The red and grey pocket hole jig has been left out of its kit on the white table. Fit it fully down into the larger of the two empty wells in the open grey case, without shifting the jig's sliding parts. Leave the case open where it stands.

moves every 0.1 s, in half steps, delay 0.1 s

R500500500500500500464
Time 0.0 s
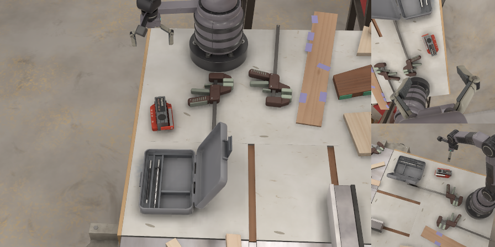C548 R465791587500600500400500497092

R500508500
R500524500
R502550498500498500500
R503576494
R505592492500496500500
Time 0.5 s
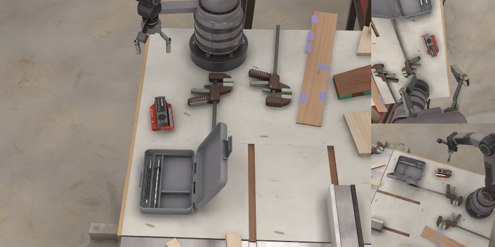C548 R466799587500600500400500496069

R505600492500496500500
R505602494500496500500
R505604494500494500500
R505604494
R505604494498496500500
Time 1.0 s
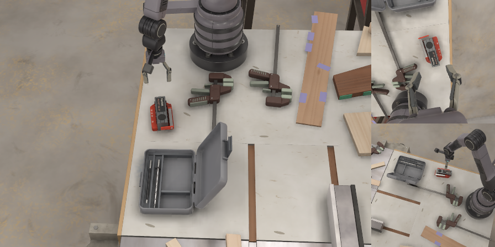C548 R467826585500600500400500492056

R504594496498496500500
R502578498
R500558500500498500500
R500538500
R500520498
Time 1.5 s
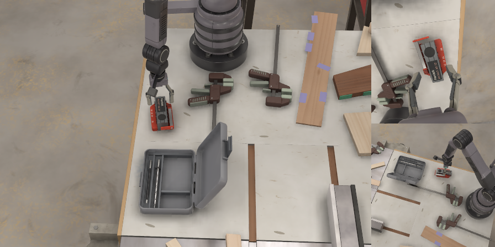C548 R467848584500600500401500490056

hold
hold
R500500500
R500512500
R500524498
R500528498
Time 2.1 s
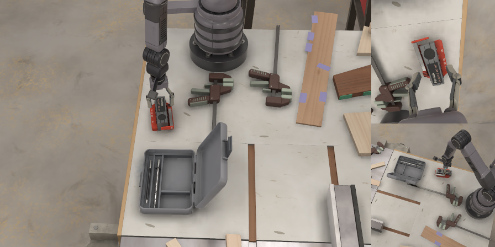C548 R467850584500600500401500490056

R500526500500500500467
R500518500
R500508498
hold
hold
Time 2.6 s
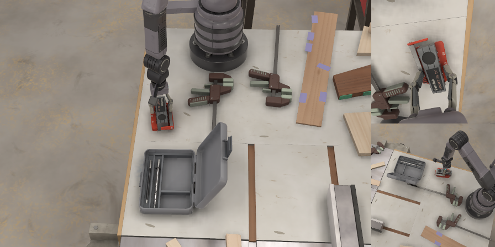C548 R467855583500600500401500490037

hold
R500486500
R500468496
R504442478500502500500
R510426457500504500500
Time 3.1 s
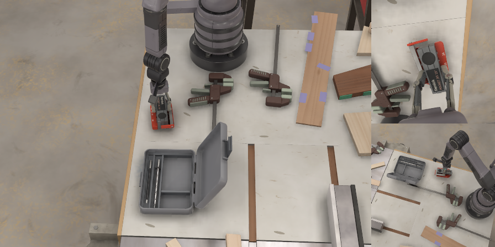C548 R468851583500600500401500490034

R514434429500506500500
R518454411500506500500
R521472399500508500500
R521486397500508500500
R523494396500508500500
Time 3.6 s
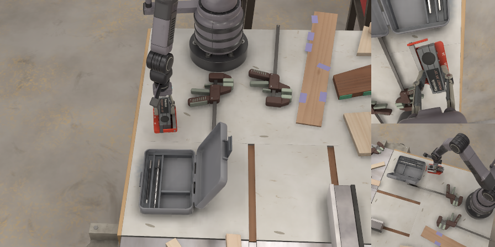C548 R472838564500600500400500495034

R523498394498508500500
R521504395498508500500
R521510401498508500500
R520518413500506500500
R514522431
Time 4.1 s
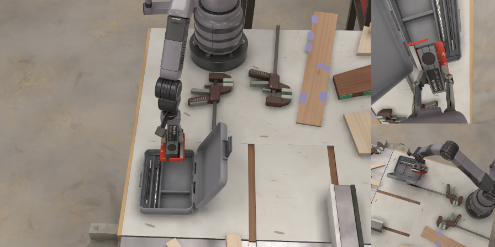C548 R478839534500600500400500503034

R508520455
R504516474498502500500
R503508490
hold
R500498500
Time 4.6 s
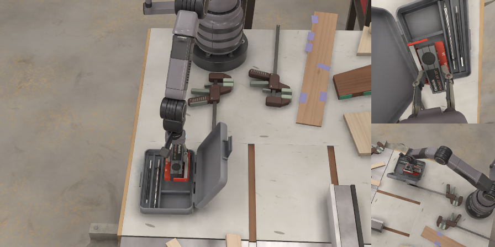C548 R480843525500600500400500505034

hold
R498500500
R496508498
R495518493
R497526494
R498530496
R498528500
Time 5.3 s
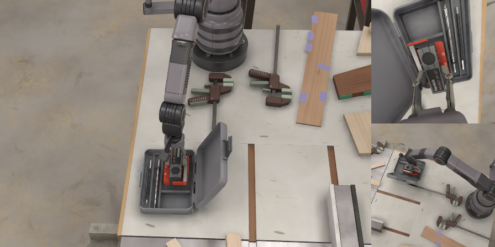C548 R479848524500600500400500505034

R500526500
R500520500
R500512500
R500506500
R500504500
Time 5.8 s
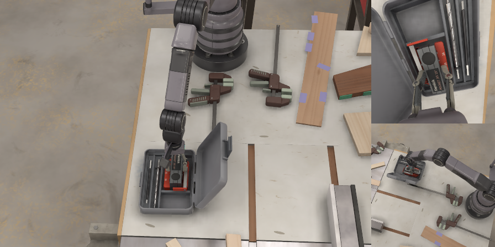C548 R479854524500600500400500505034

hold
hold
R500498500
hold
hold
hold
R500500500500500500513
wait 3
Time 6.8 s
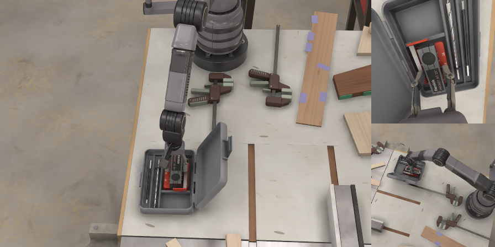C548 R479854524500600500400500505042

hold
hold
R500494500500500500523
R500476500
R498450500500500500540
R492420499500500500539
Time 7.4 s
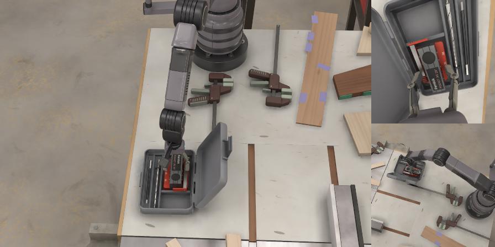C548 R479852524500600500400500505053

R488406501
R486416501
R488440501
R492472501
R498492500
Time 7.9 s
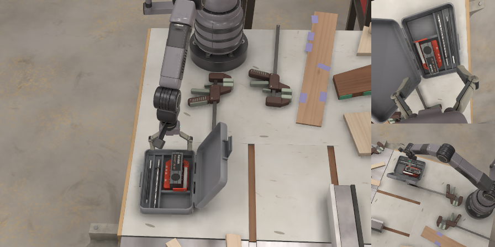C548 R476831524500600500400500505092

hold
hold
hold
hold
hold
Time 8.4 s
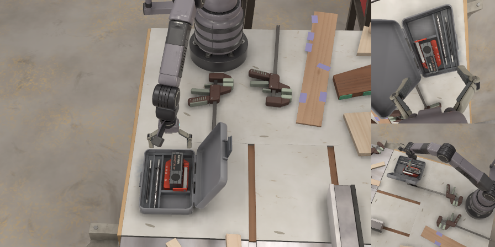C548 R476830524500600500400500505092

hold
hold
hold
hold
hold
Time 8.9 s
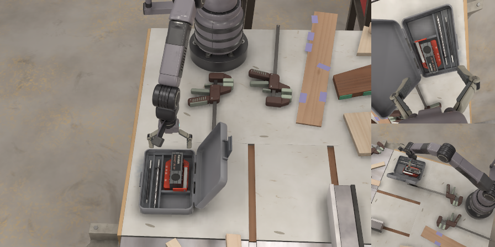C548 R476830524500600500400500505092

done
